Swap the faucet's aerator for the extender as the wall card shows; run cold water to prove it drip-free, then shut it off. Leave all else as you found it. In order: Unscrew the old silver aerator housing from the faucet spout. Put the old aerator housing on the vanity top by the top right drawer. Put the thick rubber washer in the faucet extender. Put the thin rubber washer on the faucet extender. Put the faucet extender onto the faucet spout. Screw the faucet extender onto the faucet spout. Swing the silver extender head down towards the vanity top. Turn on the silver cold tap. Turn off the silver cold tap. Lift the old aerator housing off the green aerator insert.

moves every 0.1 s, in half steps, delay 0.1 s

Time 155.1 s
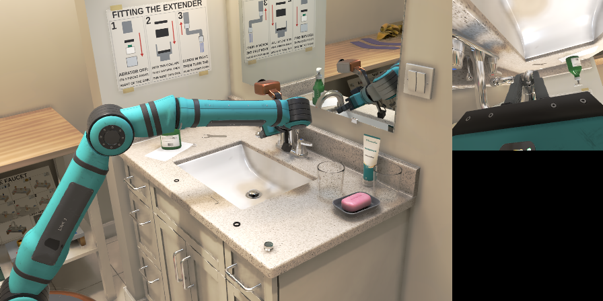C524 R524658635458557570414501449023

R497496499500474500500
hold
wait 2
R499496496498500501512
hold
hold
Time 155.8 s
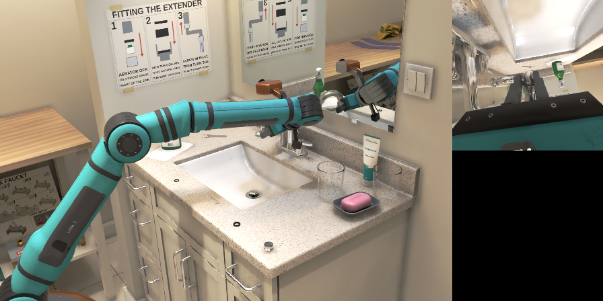C524 R524658635447557563424501435023

hold
hold
hold
R498492501
R497480499
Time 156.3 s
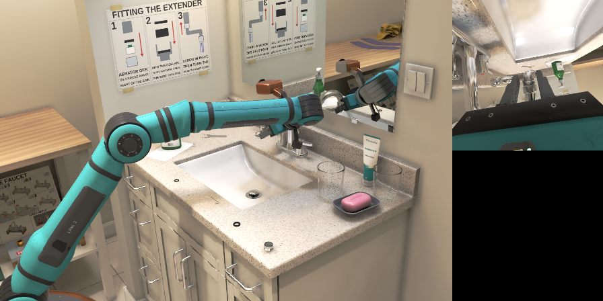C524 R524658635447558562424500435035

R497472499499510498500
R497474497496528495500
R495480498489554493500
R495488498483580494500
R497492497480598492500
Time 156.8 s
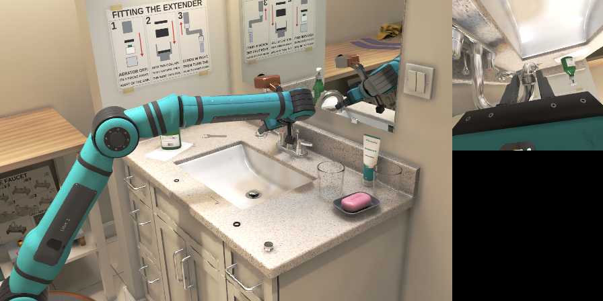C524 R524653635464562570411499454035

R496494495479610495500
R496496495480614497500
R496496495483608500500
R497496497487598500500
R497496497491586499500
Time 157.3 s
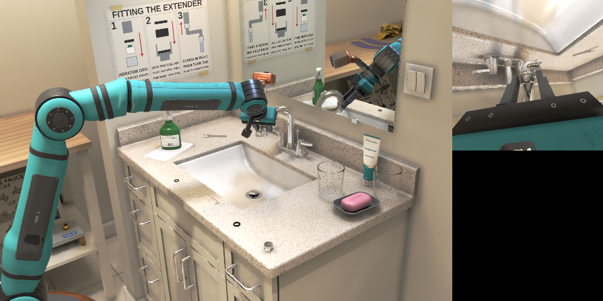C524 R523653635524574563407498537035

R496496499496576499500
R496496499497568499500
R497496499499564498500
R498496501501560496500
R496498501501558496500
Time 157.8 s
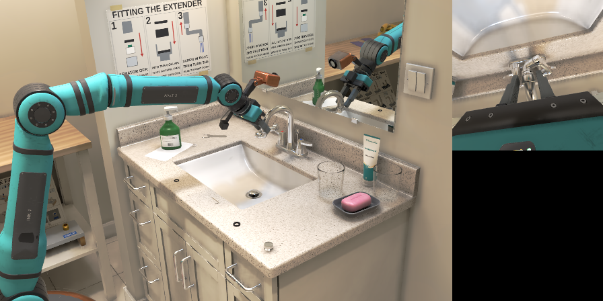C524 R523653635554575538444499583035

R496498501501556496500
R498496501500558494500
R498496501499560492500
R498498501500566489500
R500498500500574487500
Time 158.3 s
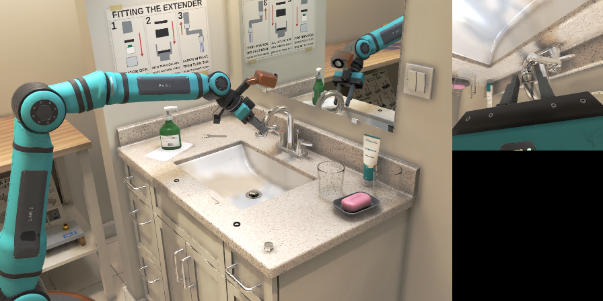C524 R523653635568573509487499599035

R500500500496584484500
R503498501491598482500
R501500502488604479500
R500498500487592481500
R497500499488570485500
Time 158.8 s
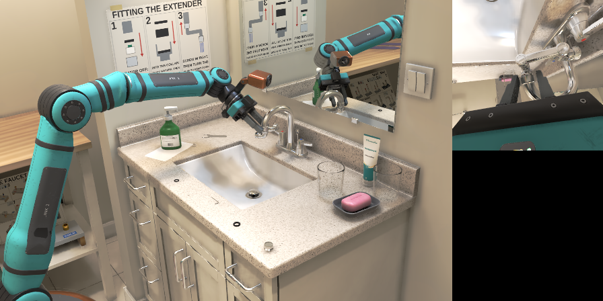C524 R524653636565563456557499582035

R497508497491540493500
R497520497
R497522497
R497516497
hold
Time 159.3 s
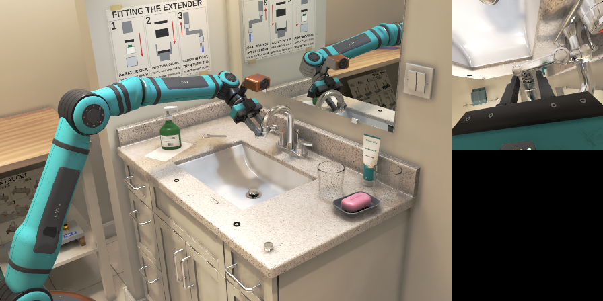C524 R523657636555557439575500567035

hold
hold
R497498499500500500465
hold
hold
hold
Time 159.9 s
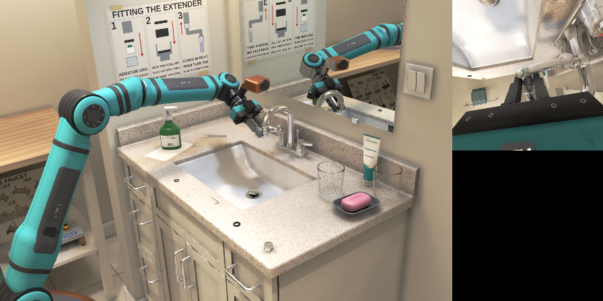C524 R523658636555557439575500567024

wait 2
R499498498500498500500
R499498498500486500500
R499498498500470500500
R499498496500444500500
R499498496502426499500
R501498496502414499500
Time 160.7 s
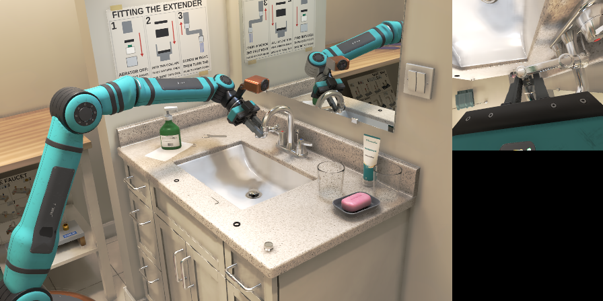C524 R523658636565557450561500579023

R499496498502412499500
R499498498500414500500
R499498498499420498500
R499496498499434498500
R499496498501446497500
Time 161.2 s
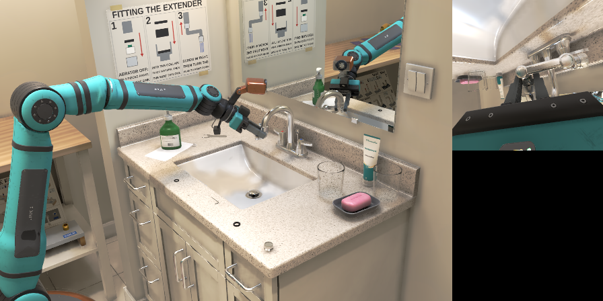C524 R523658636581558505494500600023

R499496498501458497500
R499496498501466497500
R499496498500472500500
R497496499500476500500
R497496499500476500500
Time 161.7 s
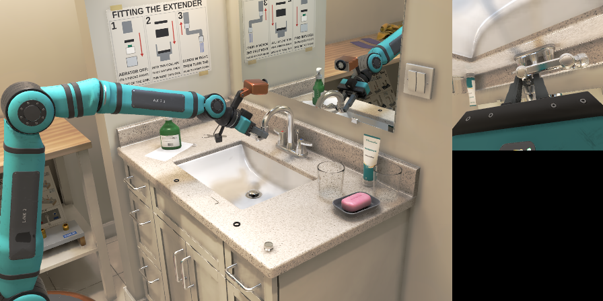C524 R524658635575557533459500591023

R497496499500476500500
R497496499500476500500
R499496498500474500500
R499496498500470500500
R499496498500466500500
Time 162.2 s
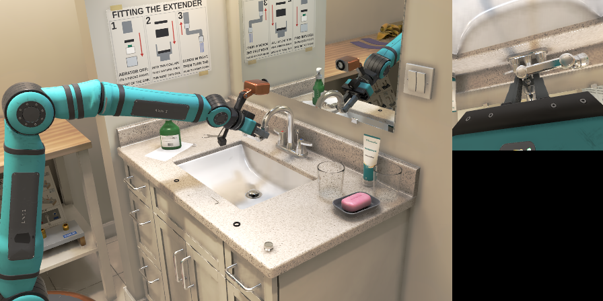C524 R524658635566558548442500581023

R497496499500458500500
R497496499500446500500
R497496499500430500500
R499496498500418500500
R499496498500412500500
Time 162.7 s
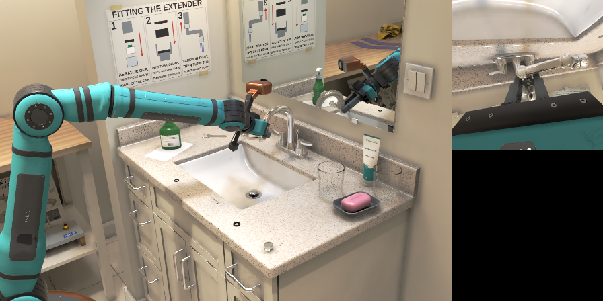C524 R524658635542557570414500552023

R500496500500410500500
R498496501500410500500
R498496501500410500500
R499496503500412500500
R498496501500416500500
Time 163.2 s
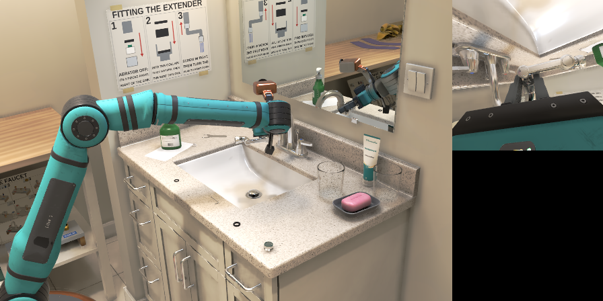C524 R524658635483557580402500479024

R498496501500434500500
R498498501500454500500
R498498501498478501500
hold
R497498499
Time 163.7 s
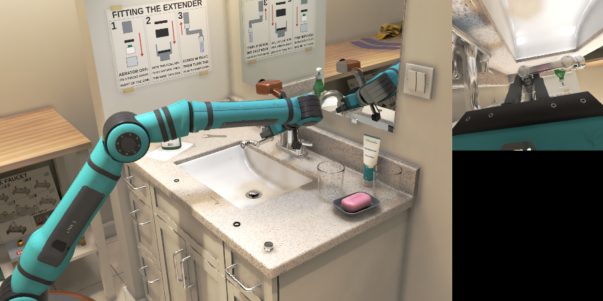C524 R524658635448557563423501436023

hold
R497498499498500501512
hold
hold
R497488499
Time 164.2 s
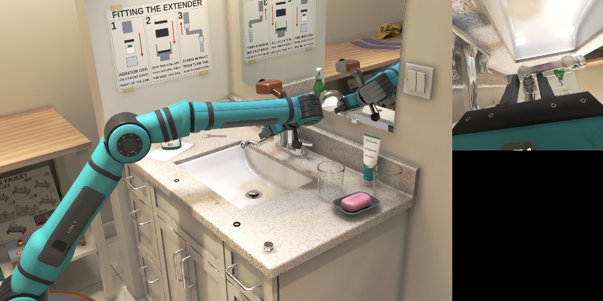C524 R524658635447557563424500435035

R497476497
R497470497497514499500
R497474497494536496500
R497482497489564493500
R495488498482586492500
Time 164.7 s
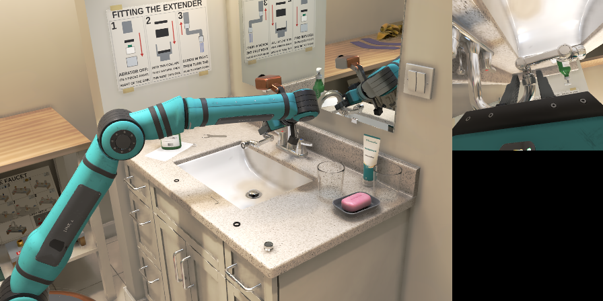C524 R524654635457560568415499447035

R496494495480602492500
R496496495479612495500
R496498495480614499500
R497496497485606499500
R497494497489594500500
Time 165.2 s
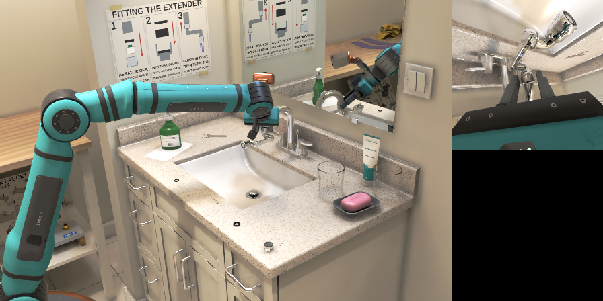C524 R523653635518572567404498527035

R497494497494582500500
R497496499496576499500
R496498499496570499500
R496496499497564499500
R496496499499562498500
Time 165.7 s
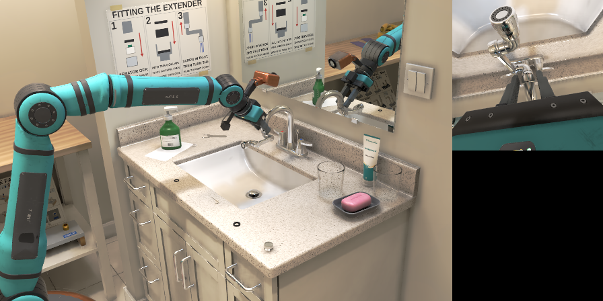C524 R523653635552575540439499579035

R498498501499562498500
R499496503499562496500
R498498501501566496500
R498498501500572494500
R498498501498580490500
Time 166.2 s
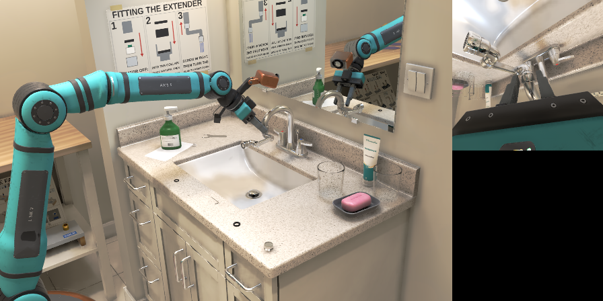C524 R523653635566575510486499599035

R501498502495590487500
R500498500492602484500
R502498499489608483500
R502498499485612482500
R500498500484602485500
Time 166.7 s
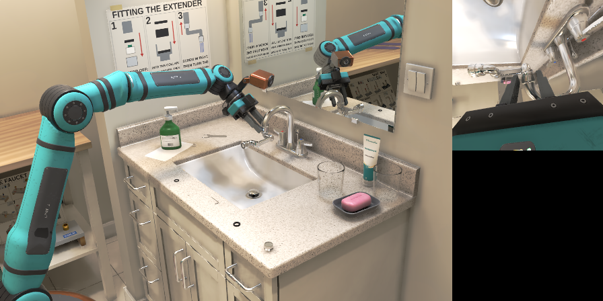C524 R523653636560567456559499581035

R497500499483586489500
R497506497487558494500
R497516497
R497520497496510499500
R495518498
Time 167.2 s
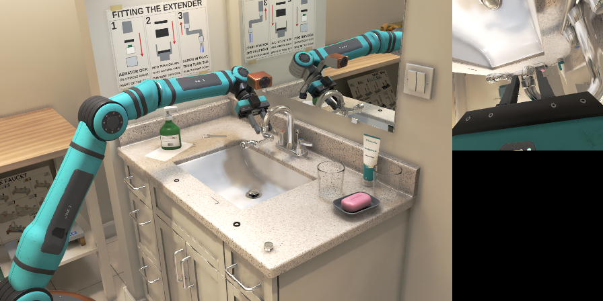C524 R524655636534558426591499542035

R497512499
hold
hold
hold
R497498499500500500465
hold
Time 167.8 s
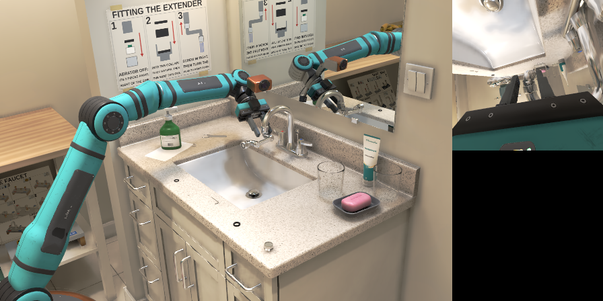C524 R523658636534558426591500541035

hold
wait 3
R497496499500498500500
R497496499500486500500
R499496498500468500500
R499496496500442500500
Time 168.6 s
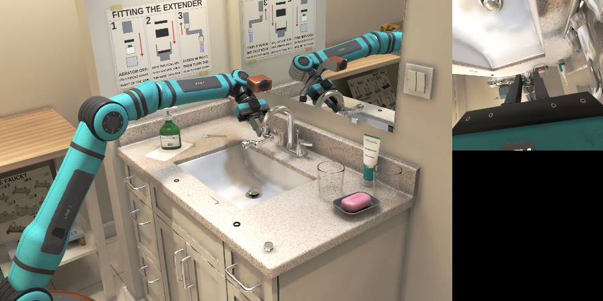C524 R523658636536557426590500543023

R499496496500420500500
R499496496502408499500
R499496498502406499500
R499496498499408498500
R499496498499408498500
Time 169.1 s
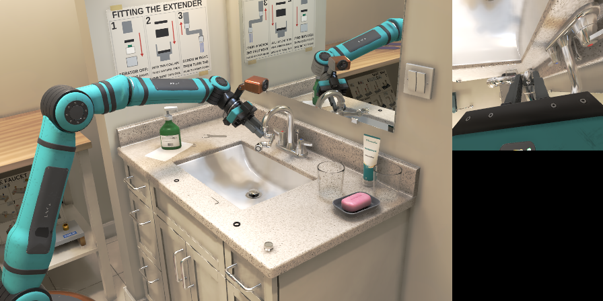C524 R523658636572558461548500588023

R497496499499412498500
R497494497499418498500
R495494498499432498500
R495494498501446497500
R497492497499460498500
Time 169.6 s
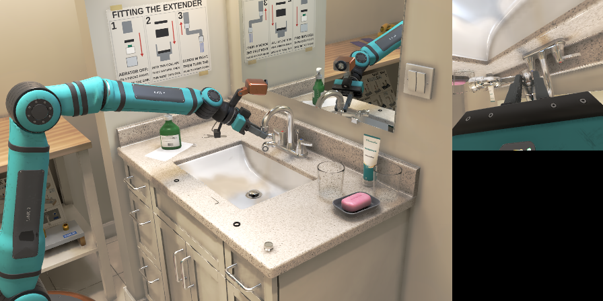C524 R524658636580558516481500598024

R497492497499466498500
R495492498499470498500
R495492498501474497500
R497492497501480497500
R497492499501486497500
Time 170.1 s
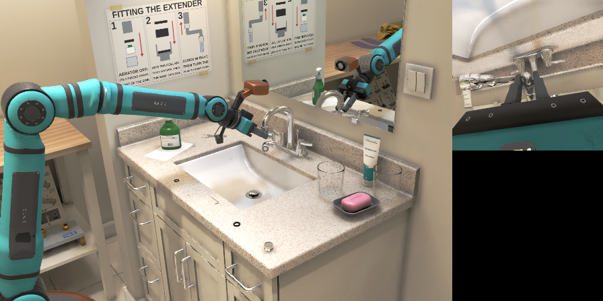C524 R524658636573558537455500589023

hold
hold
hold
R497492499500498500513
hold
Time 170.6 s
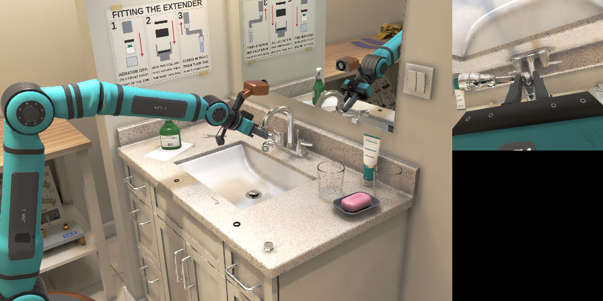C524 R523658635571557541450500587023

R496494499
hold
hold
R494494496
R489490493
R481482490
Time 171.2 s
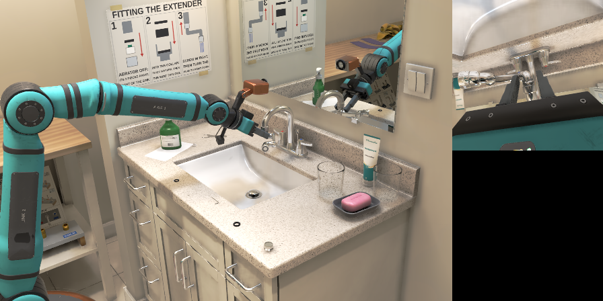C524 R523658635571557541450500586036

R476478485
R475478484495500498500
R477482483489502498500
R481490483481504494500
R488500483476504492500
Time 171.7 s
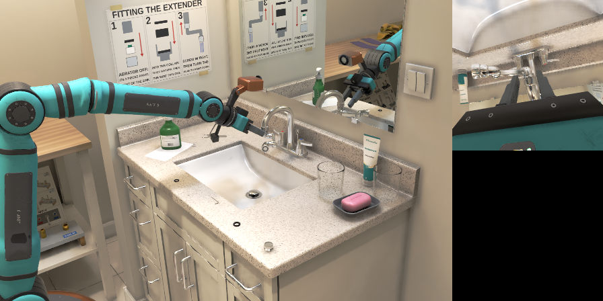C524 R519654632571558539450503587036

R492506484471504489500
R496508484465506487503
R496508482460508485500
R496510478453510483500
R497510474446510481500
